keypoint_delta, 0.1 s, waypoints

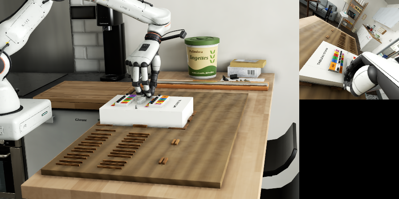R -21 444 1832, 2 100 -2, -56 -1 -83, 18, tips 21 46 176, 34 84 178, 8 85 177, -14 61 79, -31 60 72. Base. Camera 544, -1 25 97, 100 4 0

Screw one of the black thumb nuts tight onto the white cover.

R502500501498500475495500524t503513496i498493498m501494498r500500500l501500500 B500500500
